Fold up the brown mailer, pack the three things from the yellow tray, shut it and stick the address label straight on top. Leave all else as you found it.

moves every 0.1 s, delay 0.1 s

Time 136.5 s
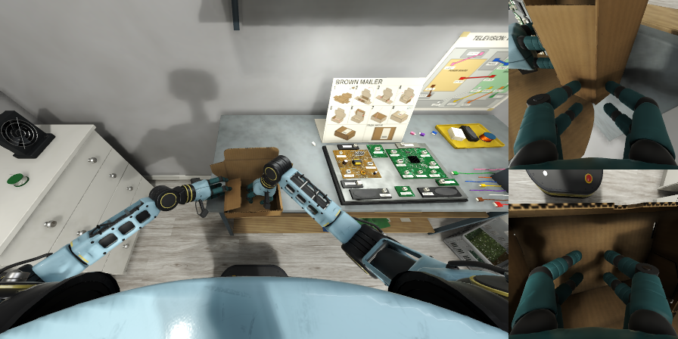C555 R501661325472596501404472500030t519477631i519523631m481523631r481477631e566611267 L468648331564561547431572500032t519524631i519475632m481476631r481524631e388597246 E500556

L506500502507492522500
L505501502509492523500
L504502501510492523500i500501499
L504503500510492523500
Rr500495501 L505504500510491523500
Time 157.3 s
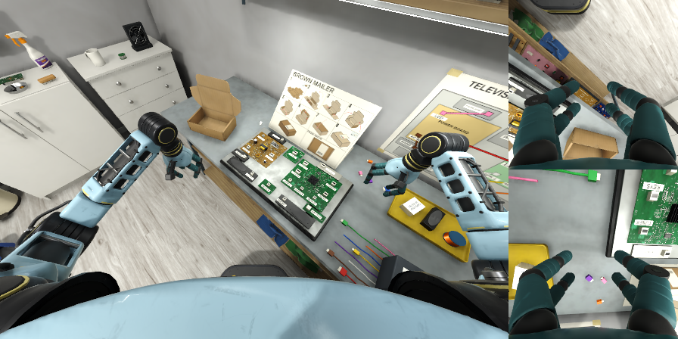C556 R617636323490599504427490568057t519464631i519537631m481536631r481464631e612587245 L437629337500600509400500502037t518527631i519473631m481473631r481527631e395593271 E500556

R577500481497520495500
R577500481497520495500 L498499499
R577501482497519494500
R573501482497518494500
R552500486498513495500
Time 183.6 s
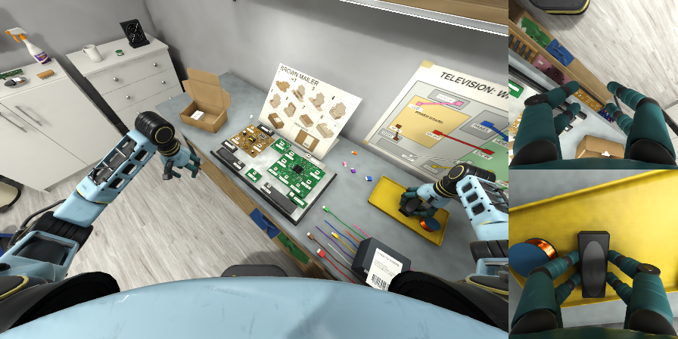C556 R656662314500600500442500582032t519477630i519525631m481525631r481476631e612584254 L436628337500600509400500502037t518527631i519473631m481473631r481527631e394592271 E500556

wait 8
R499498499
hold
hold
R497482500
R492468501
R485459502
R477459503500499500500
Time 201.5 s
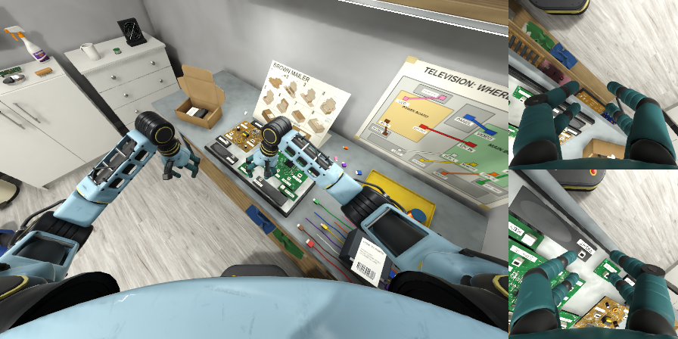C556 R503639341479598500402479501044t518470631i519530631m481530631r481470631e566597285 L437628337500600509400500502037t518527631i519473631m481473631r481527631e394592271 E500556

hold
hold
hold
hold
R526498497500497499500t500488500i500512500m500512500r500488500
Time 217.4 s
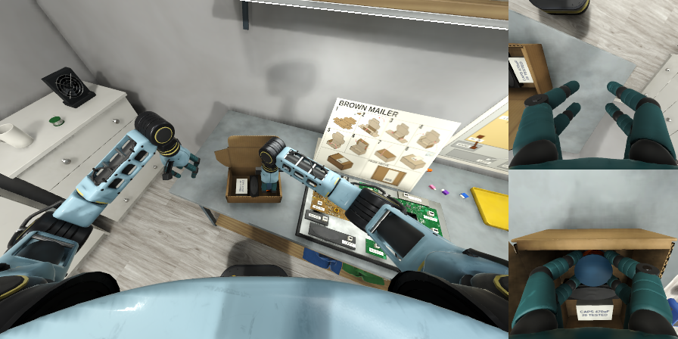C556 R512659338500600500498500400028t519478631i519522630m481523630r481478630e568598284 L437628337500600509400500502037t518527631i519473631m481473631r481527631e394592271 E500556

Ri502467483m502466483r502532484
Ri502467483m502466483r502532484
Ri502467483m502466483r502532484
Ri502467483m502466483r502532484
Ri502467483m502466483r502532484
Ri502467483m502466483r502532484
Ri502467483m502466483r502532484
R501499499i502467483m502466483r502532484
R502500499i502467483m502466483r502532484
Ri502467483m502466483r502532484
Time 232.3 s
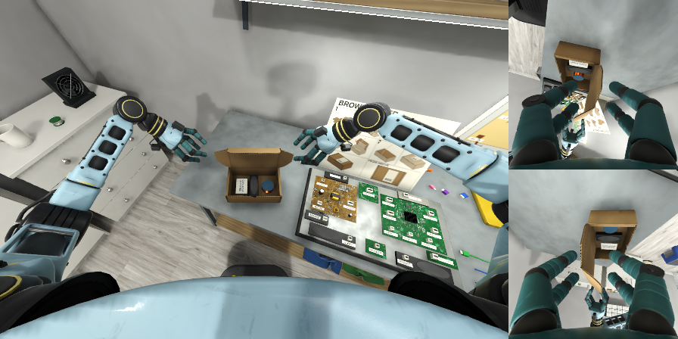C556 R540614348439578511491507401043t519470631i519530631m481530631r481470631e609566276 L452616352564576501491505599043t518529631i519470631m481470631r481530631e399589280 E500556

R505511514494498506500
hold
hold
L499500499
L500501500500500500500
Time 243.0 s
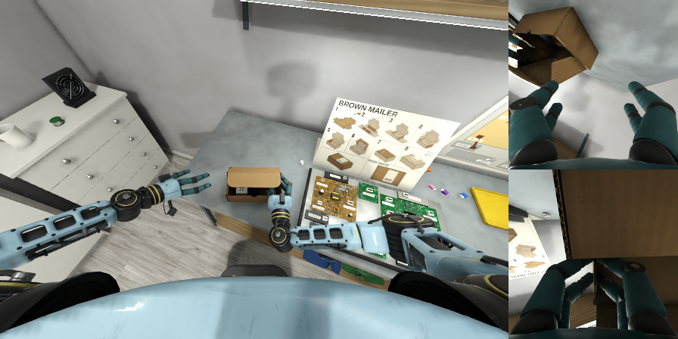C556 R522641334507510599400496507000t519496630i519508630m481507631r481495630e586602271 L445632334567548557426549546096t518556631i519444631m481444631r481556631e372568246 E500556

L510489535479526489500
L525496534482522491500
L541500533486518493500
L553504533488515495500
L559506532489514495500
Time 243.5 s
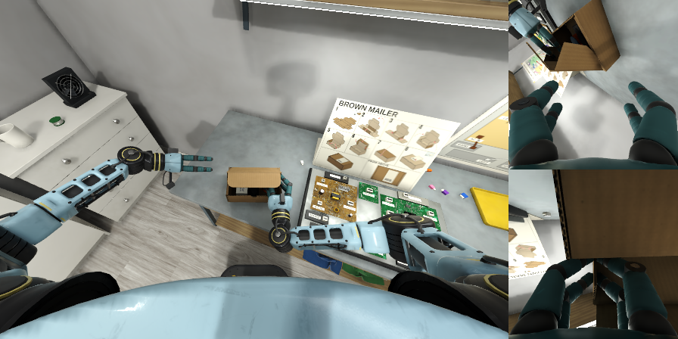C556 R522641333507510599400496507000t519496630i519508630m481507631r481495630e586602271 L455630348586547522449569551096t518556631i519444631m481444631r481556631e385584266 E500556

L561508529489514495500
L558511523491511496500
L554514515495507498500
L548517508
L543519502
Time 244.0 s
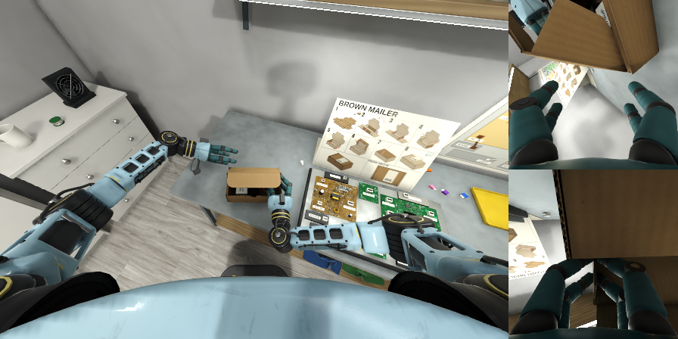C556 R521641333507510599400496507000t519496630i519508630m481507631r481495630e586602270 L478635356590543504461578549096t518556631i519444631m481444631r481556631e405590283 E500556

L534518497502501501500
L521514494504501501500
L510510492505502501500
L503507491506502501500
L501505492505502501500
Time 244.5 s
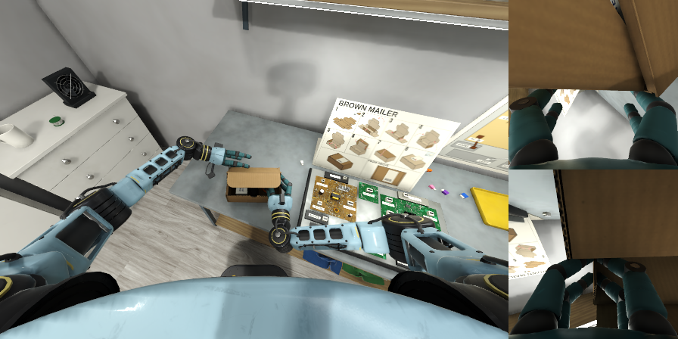C556 R522641333507510599400496507000t519496630i519508630m481507631r481495630e586602271 L486641354590544504461575554096t518556631i519444631m481444631r481556631e410593284 E500556

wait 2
L500501497
hold
Lt500499500
Rt500520488i500468478m500466475r500528480 Li500501500
Rt500507497i500488495m500487494r500511495
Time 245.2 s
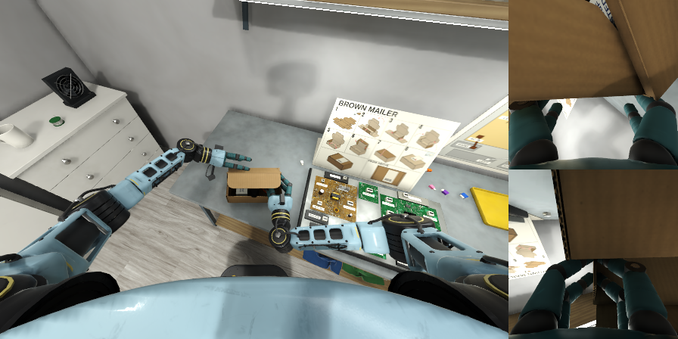C556 R522642333506510599400496507000t519496630i519508630m481507631r481495630e586602270 L486641353590544504461573556097t518556631i519443631m481444631r481556631e409594283 E500556

Rt500499500i500501500m500501500r500499500
Rt500497500i500503500m500503500r500497500 Lt501500501
Rt500496500i500505500m500505500r500496500 Li500502500
Rt500488500i500511500m500510500r500489500 Lt500501500i500502501
Rt500487499i500508500
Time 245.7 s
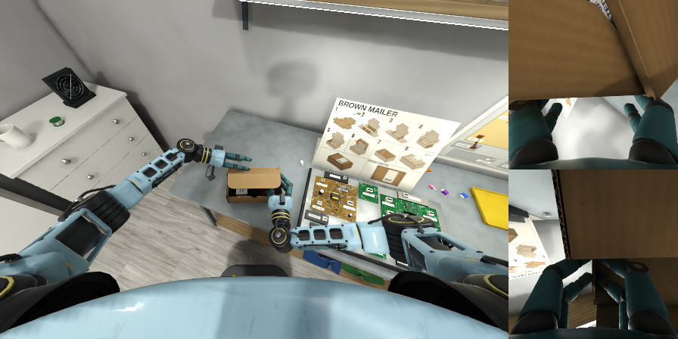C556 R522642333507510599400496507010t519488631i519514631m481513631r481489631e586602270 L486642353590544504461574556097t519556632i519443631m481444631r481556631e409594283 E500556

Rt500489499i500504500m500505500r500493500 Li500503501
Rt500497500
Rt500501501
Rt500503501
Li500503501
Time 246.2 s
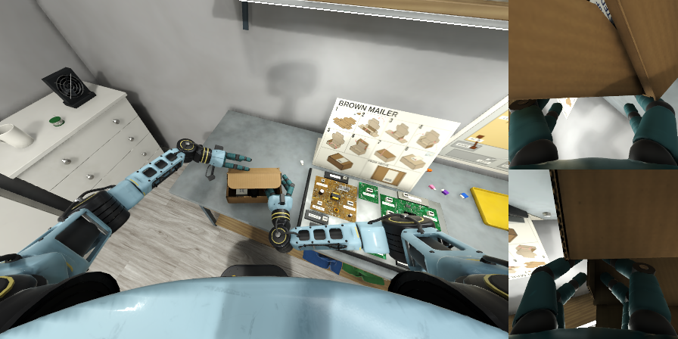C556 R522642333507510599400495507022t519481631i519518631m481518631r481482631e586602270 L486642353590544504461574556097t519557631i519443631m481444631r481556631e409594283 E500556

hold
Li500504501
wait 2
R500499497
R499498483
R499496467 Li500504500
R500492456
R503487453498500500500
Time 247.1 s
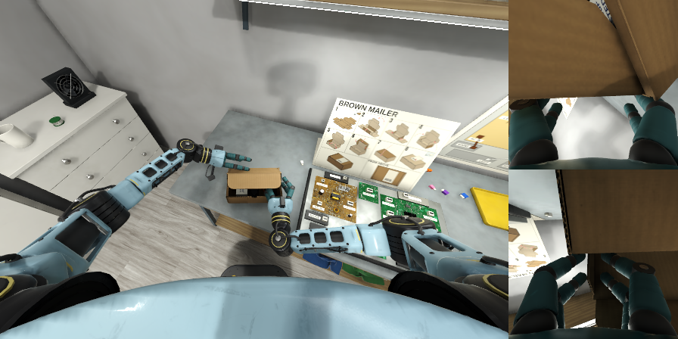C556 R521641327506510599400495507020t519482631i519518631m481518631r481482631e587603268 L486642353590544504461574556097t519557631i519443631m481444631r481556631e409594283 E500556

R510480457490499500500e522493490 Li500504501
R515473463480499499500e532483493 Lt500499500i500504501
R516467472473498499500e534476496
R511465479470497499500e528476500
R496469488474497499500
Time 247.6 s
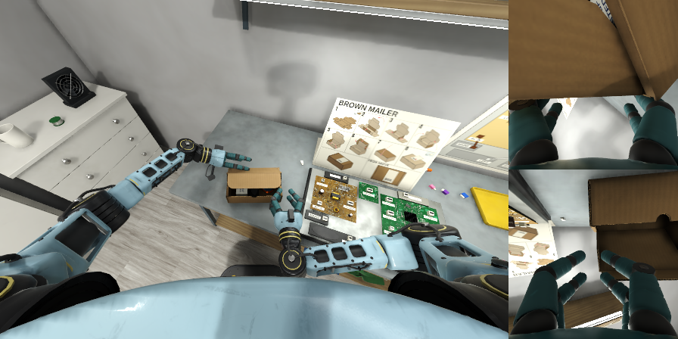C556 R525632312505532595400497506020t519482631i519518631m481518631r481482631e598596264 L486641353590544504461574556096t519556631i519444631m481444631r481556631e409594283 E500556

R479475496479497499500
R462482504484498499500
R451487510486498499500
R445490512486499500500
R443490513486499500500
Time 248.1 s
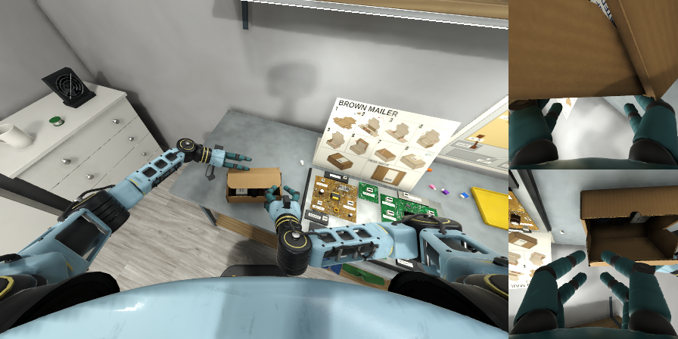C556 R514624312503557582400499504020t519482631i519518631m481518631r481482631e586600272 L486641353590544504461574556096t519556631i519444631m481444631r481556631e409594283 E500556

R442491513486498500500e439508524
R445493513487498500500
R460505510491498500500
R478519507 Li500504502
R492530503503499501500
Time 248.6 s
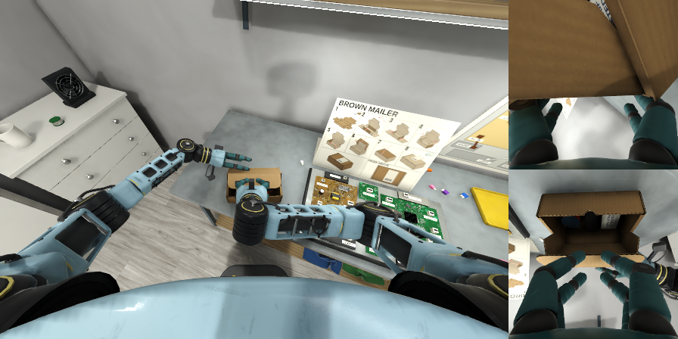C556 R494624318502570572400501503020t519482631i519518631m481518631r481482631e567603279 L486641353590544504461574555096t519556631i519444631m481444631r481556631e409594283 E500556

R499534502509500501500 L501500498502501500500
R501530502512499501500 L501500498503501500500i500504501
R501526503513499500500 L501500497504501500500
R501523505513499500500 L500500498504502500500t500501500i500502500
R501522505512500500500 L500500497504502500500i500498499
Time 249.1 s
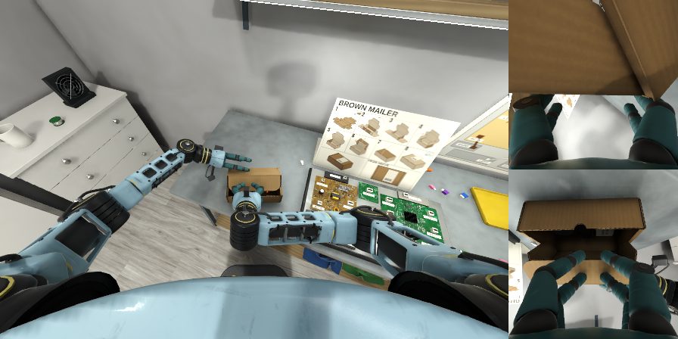C556 R492635320502560580400500502020t519482631i519518631m481518631r481482631e568605276 L486642353590544504462572558093t519556631i519447632m481444631r481556631e409594283 E500556

R501524502510500500500 L500501495508504500500i500497499
R502527499508500500500 L500502493512506501500i500497499
R501528495 L500503491516508501500
R501527493m500503501 L499504490518508501500i500498499
R501523493 L499505490518509501500t500499500
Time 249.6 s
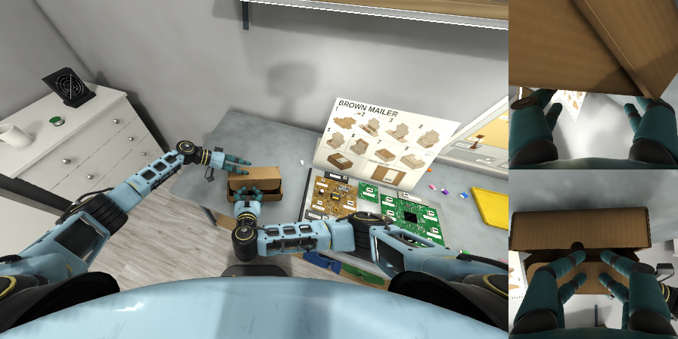C556 R492645320501550587400500502020t519482631i519518631m481516630r481482631e567607273 L486642351590544504466562571096t519557631i519445631m481444631r481556631e408595281 E500556

R501519493m500504502 L498505491517508501500i500498499
Rm500505502e498501500 L499504493512506501500
R501506496
R501502493 L499502495506503501500i500499500
R500500488m500504501 L499503495508504501500
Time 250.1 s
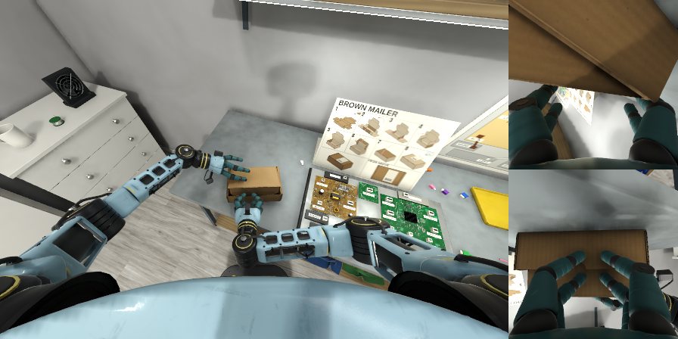C556 R493651317501550587400500502020t519482631i519518631m481517631r481482631e566608272 L485643348590544505472548583096t519556631i519444631m481444631r481556631e406596279 E500556

R500499484 L498504494510505501500
R501499482m500501500 L498504494511506501500
R508498482m500498499 L498504494511506501500i500501501
R515497485 L498504494512506501500i500502501
R520496487 L498505494512506501500
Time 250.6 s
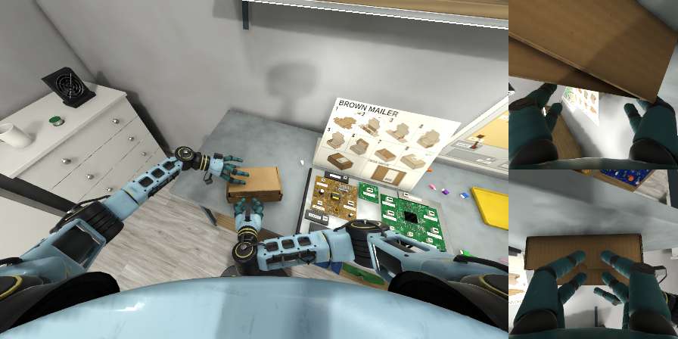C556 R494650311501550587400500502020t519482631i519518631m481520631r481482631e568609269 L485645347590544504478537590097t519556631i519442631m481444631r481556631e406597277 E500556

R521496488m500499500 L498505494513507501500
R516497491 L497506493515508501500
L497507494517508501500i500501500
L497506495513506501500
Li500501500
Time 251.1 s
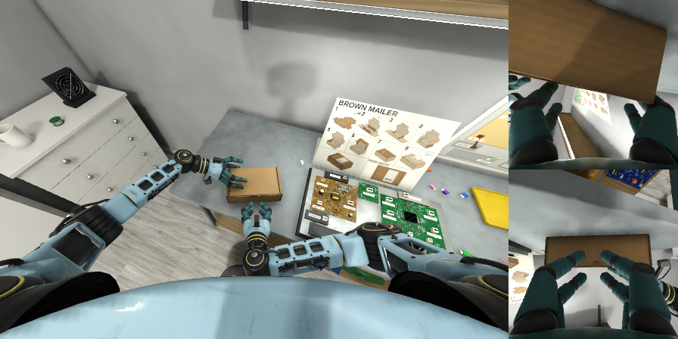C556 R500649308501550587400500502020t519482631i519518631m481518631r481482631e573608268 L484647345590544504487518597096t519556631i519444631m481444631r481556631e405598276 E500556

L498503498504502501500i500502500
L498504498
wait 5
R499500500
hold
hold
hold
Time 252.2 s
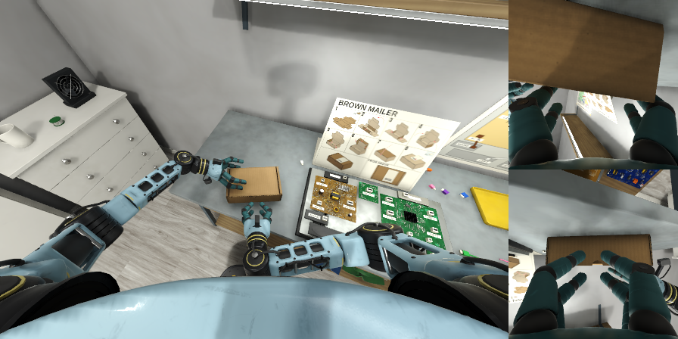C556 R500649308502550587400500502020t519482631i519518631m481518631r481482631e573608268 L484647345590543504488515598096t519556631i519444631m481444631r481556631e405598276 E500556

R499496500t500495500i500505500m500505500r500495500 L495495501t500494500i500507500m500506500r500494500
R500492500500499498500 L492486503t500488500i500513500m500512500r500488500
R502485499501496488500 L486477503t500488500m500512500r500488500
R506479498502492476500e495492515 L482471501t500501500i500512500m500512500r500488500
R511474497503489467500 L478469497i500512500m500512500r500488500
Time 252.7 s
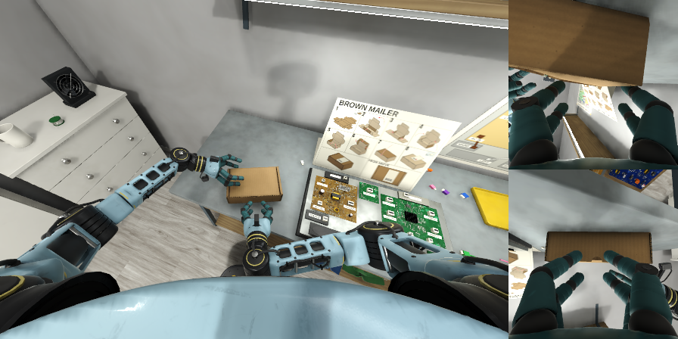C556 R500646307503549587401510498029t519477631i519523631m481523631r481477631e573607270 L480641345590544505488513598073t519546631i519456631m481457631r481544631e402596275 E500556

R518472498504488463500e502489515 L476470494i500512500m500512500r500488500
R526474497504489465500e513493504 L477474493500501506500i500512500m500512500r500488500
R534476497503490469500e524495493 L479477493500502512500i500512500m500512500r500488500
R542480496503491472500e536495485 L481480493500502517500i500512500m500512500r500488500
R550484495503492473500e544492479 L483483492500503519500t500493500i500508498m500508498r500492498
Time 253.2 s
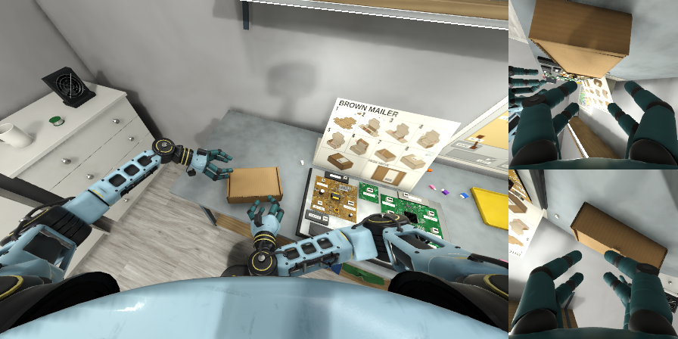C556 R511636307511543590417553484030t519477631i519523631m481523631r481477631e580604271 L471632343585553504488512599061t519551631i519474631m481474631r481526631e392588273 E500556

R556487495503492473500e551488471 L485485492500503519500t500477499i500525491m500525491r500475491
R560489494503492473500e555481470 L487488492500503519500t500491500i500503500m500503500r500496500
R563490494504492473500 L488489492500503520500t500488500i500498502
R564492494504492473500 L488491492500503520500t500488500
R564494494503492474500 L488492492501503520500t500488500
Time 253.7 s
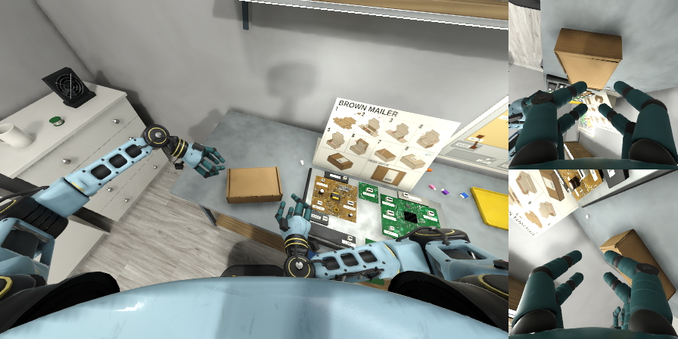C556 R534631305514536592444580478030t519477631i519523631m481523631r481477631e601596261 L464627340567574501489508599033t519531631i519481630m481482630r481518630e387580275 E500556

R563495494503492475500 L488493492501503520500t500491499i500501500m500501500r500500501
R563497494502493479500 L488494492500503520500t500488496i500519493m500519493r500481493
R563499494502495483500 L488495492500503520500t500496500i500499500m500499500r500501500
R563501494502496487500 L488496492500503520500t500493498i500508497m500508497r500492496
R563503494501497488500 L488497492500502520500t500502502i500490503m500490503r500510503
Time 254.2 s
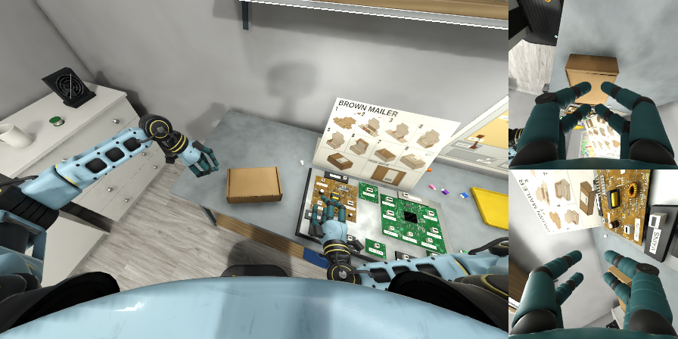C556 R559630302514529595471593476030t519477631i519523631m481523631r481477631e618576250 L459625338544590500492504600015t519518630i519487629m481487629r481513629e386575278 E500556

R563505494501497489500 L487498492501502520500
R563505494501497489500 L487499492501502521500
R563506493501497489500 L487500492500503521500
R563506493501497490500 L488500492500503520500
R563506494501497490500 L488500492500503520500
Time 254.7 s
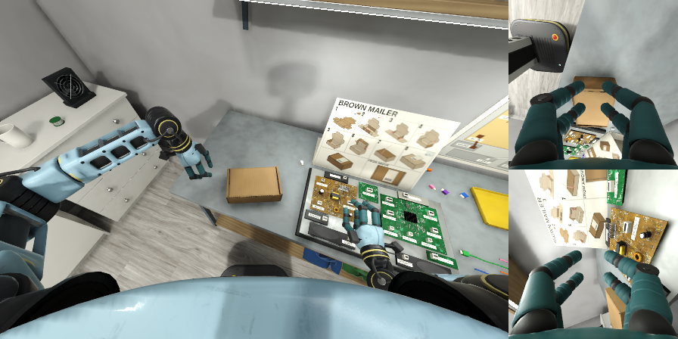C556 R585632300514526596487596476030t519477631i519523631m481523631r481477631e624558238 L453625335518598500494501600023t519520631i519480631m481480631r481520631e388572281 E500556

R560506494500497490500 L488500492500502519500
R543504495 L491500495500501514500
R524502496500499495500 L495500496500501508500
R509500498
hold
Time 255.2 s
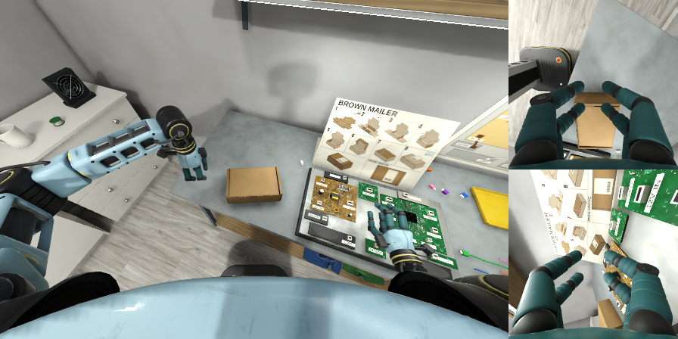C556 R601634298513524596497597476030t519477631i519523631m481523631r481477631e624551234 L449626333500600500496500600024t519520631i519480631m481480631r481520631e390571284 E500556

hold
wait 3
L500501500
hold
hold
hold
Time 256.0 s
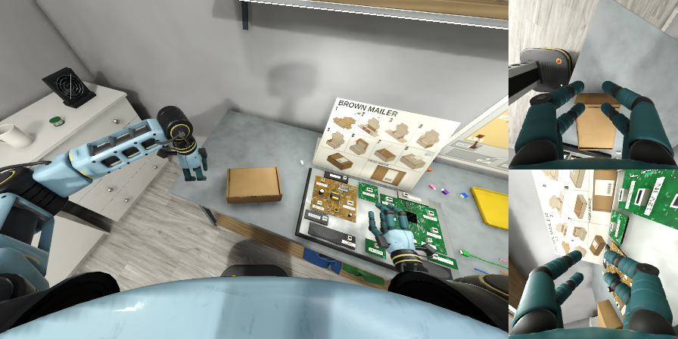C556 R601634298513524596497597476030t519477631i519523631m481523631r481477631e624551234 L449626333500600500496500600024t519520631i519480631m481480631r481520631e390572284 E500556

hold
B499499500
B496494499
B492488498
B487482498
B482476497
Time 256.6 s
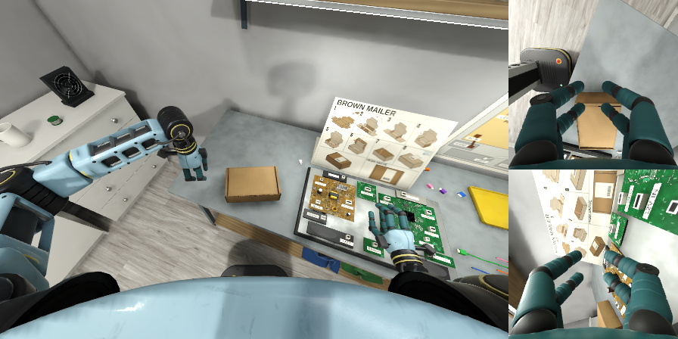C556 R601634298513524596497597476030t519477631i519523631m481523631r481477631e626551233 L450626333500600500496500600024t519520631i519480631m481480631r481520631e393572283 E500556

B478470496
B475465496
B472460495
B468456494
B465453494
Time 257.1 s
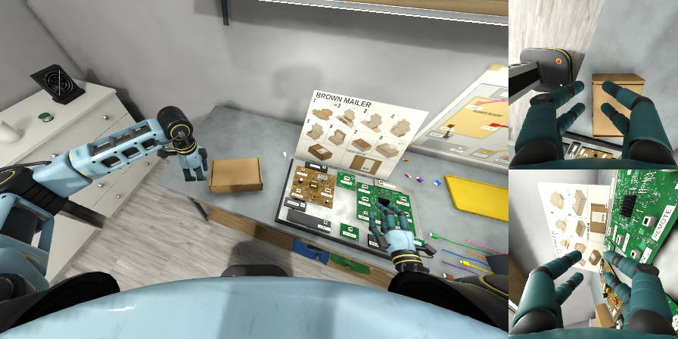C556 R601634298513524596497597476030t519477631i519523631m481523631r481477631e627551232 L450626333500600500496500600024t519520631i519480631m481480631r481520631e394572282 E500556

B463449494
B462446493
B460444492
B459443492
B458443493
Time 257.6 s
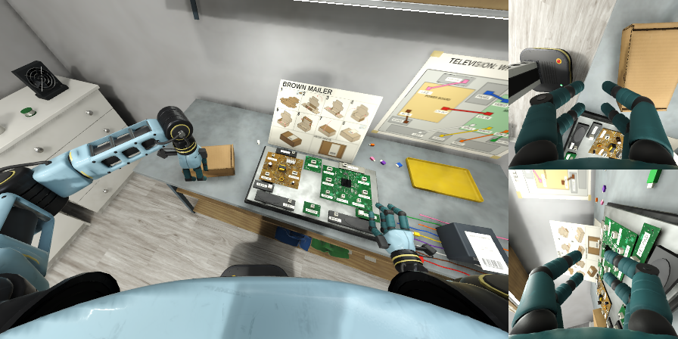C556 R601634298513524596497597476030t519477631i519523631m481523631r481477631e627551231 L449626333500600500496500600024t519520631i519480631m481480631r481520631e394572282 E500556

B458443493
B459443493
B460445493
B462447493
B464450493
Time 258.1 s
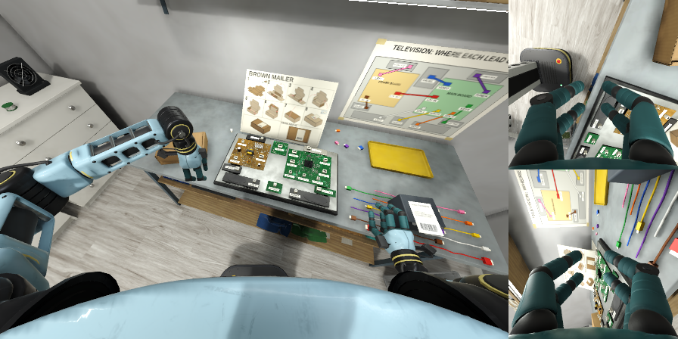C556 R601634298513524596497597476030t519477631i519523631m481523631r481477631e626551232 L449626333500600500496500600024t519520631i519480631m481480631r481520631e393572283 E500556

B466453494
B469457495
B472461495
B476466495
B479472496
